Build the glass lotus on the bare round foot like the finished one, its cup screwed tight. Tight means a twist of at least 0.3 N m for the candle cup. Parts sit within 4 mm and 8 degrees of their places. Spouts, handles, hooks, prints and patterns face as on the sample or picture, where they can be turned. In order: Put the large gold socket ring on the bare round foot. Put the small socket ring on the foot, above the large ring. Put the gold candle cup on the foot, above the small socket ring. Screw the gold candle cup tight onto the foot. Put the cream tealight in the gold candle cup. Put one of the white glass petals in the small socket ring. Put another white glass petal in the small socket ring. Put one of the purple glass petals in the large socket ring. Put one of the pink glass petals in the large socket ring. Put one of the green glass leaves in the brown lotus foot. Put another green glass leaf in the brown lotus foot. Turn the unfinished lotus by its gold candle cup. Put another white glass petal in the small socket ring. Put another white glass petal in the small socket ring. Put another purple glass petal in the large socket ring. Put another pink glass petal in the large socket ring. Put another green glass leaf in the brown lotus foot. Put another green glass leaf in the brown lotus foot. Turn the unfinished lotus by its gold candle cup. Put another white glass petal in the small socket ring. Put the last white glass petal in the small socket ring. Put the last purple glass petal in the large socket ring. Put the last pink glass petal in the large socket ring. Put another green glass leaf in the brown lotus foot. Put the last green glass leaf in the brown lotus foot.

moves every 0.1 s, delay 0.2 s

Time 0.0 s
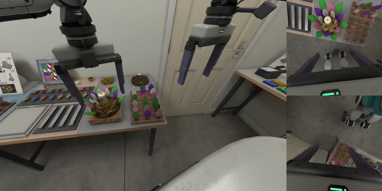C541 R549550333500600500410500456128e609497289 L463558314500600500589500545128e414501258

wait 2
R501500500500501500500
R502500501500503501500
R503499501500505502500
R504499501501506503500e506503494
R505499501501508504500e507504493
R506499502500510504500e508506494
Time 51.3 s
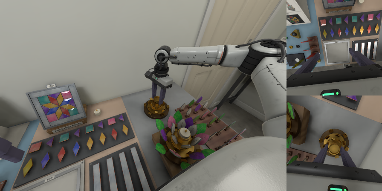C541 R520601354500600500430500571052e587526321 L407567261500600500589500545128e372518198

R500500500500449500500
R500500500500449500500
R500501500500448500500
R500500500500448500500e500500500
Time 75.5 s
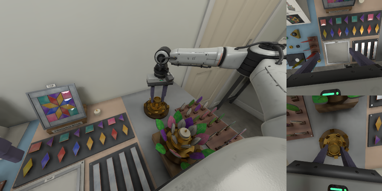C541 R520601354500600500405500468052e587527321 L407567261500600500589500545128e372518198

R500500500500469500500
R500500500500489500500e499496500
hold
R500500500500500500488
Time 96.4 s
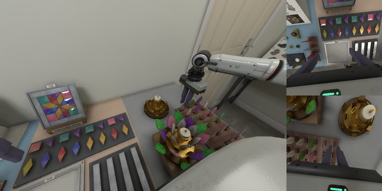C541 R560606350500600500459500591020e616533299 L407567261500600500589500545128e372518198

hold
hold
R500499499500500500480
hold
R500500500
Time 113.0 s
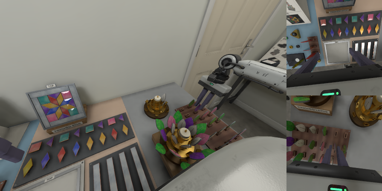C541 R580606345484598493459500591020e626541283 L407567261500600500589500545128e372518198

hold
hold
hold
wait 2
R500498500
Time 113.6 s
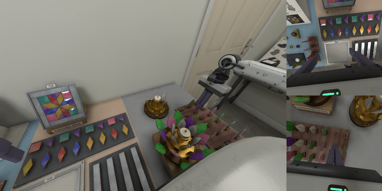C541 R580606345484598493459500591002e626541283 L407567261500600500589500545128e372518198

R500491500
R499484500500501500500
R497477502499503499500
R493473505497506499500
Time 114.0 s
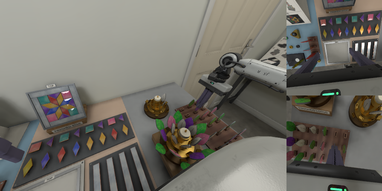C541 R580602345484598493460500592002e625541283 L407567261500600500589500545128e372518198

R486474510494511498500
R480478515492516497500
R473485519490519497500
R467491522489522498500e470474537
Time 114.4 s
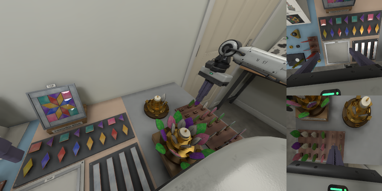C541 R574591349486598487475509596002e621535292 L407567261500600500589500545128e372518198

R463496526488524499500e464477538
R459498529488526501500e459483538
R457503529487527502500e457491534
R457505529488527503500e457496530
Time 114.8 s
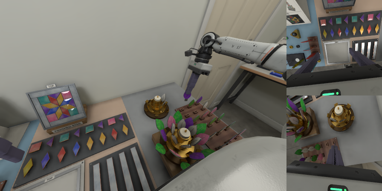C541 R558589360480595474510528595002e605525309 L407567261500600500589500545128e372518198

R457507527489526505500e461505525
R459509524490523505500
R466513517493517504500
R474515509496510503500
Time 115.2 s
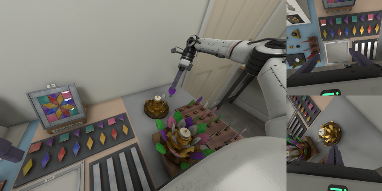C541 R540591371464588468542546578002e586527321 L407567261500600500589500545128e372518198

R485514502499505502500
R493512498
R498507498
hold
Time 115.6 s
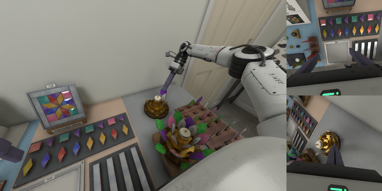C541 R532597373459585468548550572002e583530323 L407567261500600500589500545128e372518198

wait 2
R500500499
R500502498
R500503497499500501500
R499504497
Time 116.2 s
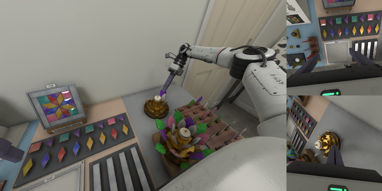C541 R532598372459586469548550573002e583530323 L407567261500600500589500545128e372518198

R499504498500500500500
R499504498
R499504498
R499504498
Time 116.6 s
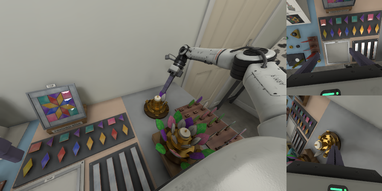C541 R531600371458585468547550572002e584531323 L407567261500600500589500545128e372518198

R499504498
R499504498
R498504497
R498504497
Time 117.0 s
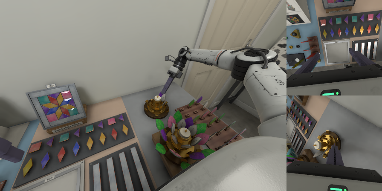C541 R531602370458585468547550572002e585532322 L407567261500600500589500545128e372518198

R499503498
hold
hold
R500500500500500500500
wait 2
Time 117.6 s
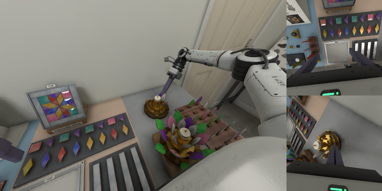C541 R530603370458585469548550572002e585532322 L407567261500600500589500545128e372518198

hold
R500500500500500500515
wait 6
R503494502
R507487504
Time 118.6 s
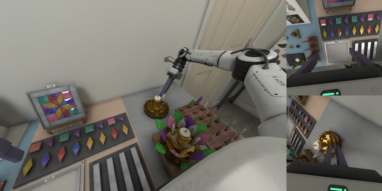C541 R530603370458585469548550572017e585532322 L407567261500600500589500545128e372518198

R510482505
R514479504500499499503
R522481496501494498500
R530485486503488496500
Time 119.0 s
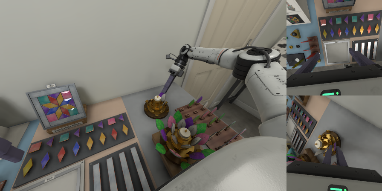C541 R534597372458585469548550572017e586529322 L407567261500600500589500545128e372518198

R539490475507481493500
R544493468510475491500
R546497465512472491500
R545499464513471492500
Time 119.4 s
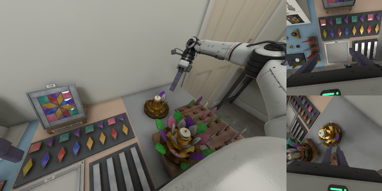C541 R548591364472591468534540585020e598525315 L407567261500600500589500545128e372518198

R544500464513471493500
R543501464513471495500
R542504465514471497500
R540507467513473498500
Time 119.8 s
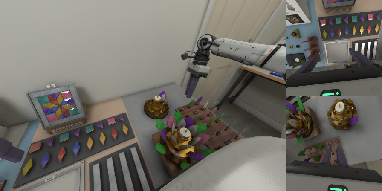C541 R567590349494598481497519598020e617531298 L407567261500600500589500545128e372518198

R533511471510479499500e522537453
R524516478506486500500e514532461
R514522487502493500500e507520475
R506525494
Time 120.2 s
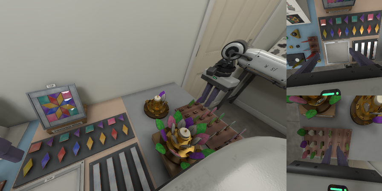C541 R584595335499600500461500592020e628547277 L407567261500600500589500545128e372518198

R501523499
R500519500
R500511500
hold
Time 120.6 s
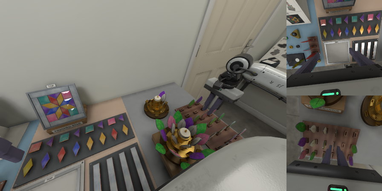C541 R585604333500600500460500592020e628549273 L407567261500600500589500545128e372518198

R500500500
hold
R500500500500500500480
hold
hold
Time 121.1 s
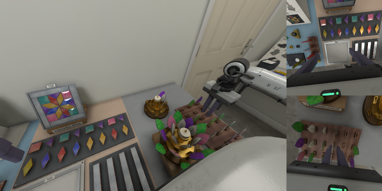C541 R585606333500600500460500592018e629549273 L407567261500600500589500545128e372518198

hold
R500499500
R500492500
R500485500
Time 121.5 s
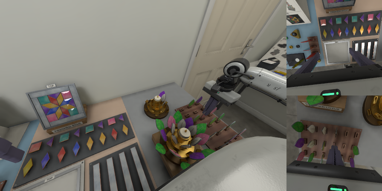C541 R585606333500600500460500592002e629549273 L407567261500600500589500545128e372518198

R496481502499506499500
R491480504497513499500
R485483507494523499500
R481488508492531499500
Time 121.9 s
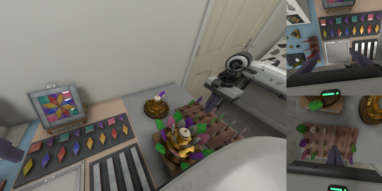C541 R583597334501600496473504596002e628546277 L407567261500600500589500545128e372518198

R477491509491536499500
R475493510490539501500
R473495511490541503500
R472496512491541504500
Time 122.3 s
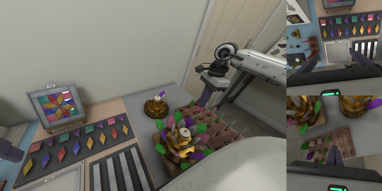C541 R573593339495598482527519594002e622536290 L407567261500600500589500545128e372518198

R472497512492540505500
R472498513493539506500
R472498514494539508500
R472499515495538508500
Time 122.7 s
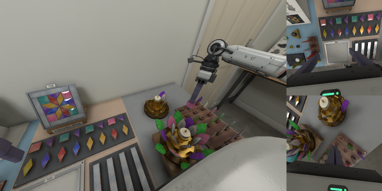C541 R560592344475595479573533560002e618533296 L407567261500600500589500545128e372518198

R473501514497538509500
R474503514498537509500
R476506513499532508500
R477510511499525507500
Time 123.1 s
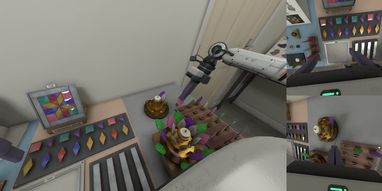C541 R550593350457590492588544517002e621536293 L407567261500600500589500545128e372518198

R483512507500515504500
R489512503500506502500
R495508501
hold
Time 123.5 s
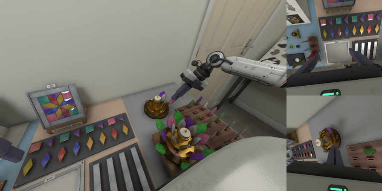C541 R542598353450587503586550495002e621537291 L407567261500600500589500545128e372518198

R500500500
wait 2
R499501500
R499502500501501500500
R498504500
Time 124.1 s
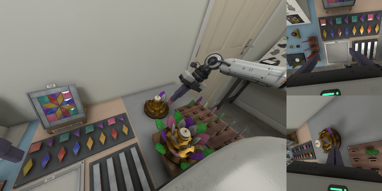C541 R541598353450587503586550495002e621537292 L407567261500600500589500545128e372518198

R498504500
R498504500
R498504500
R497504500
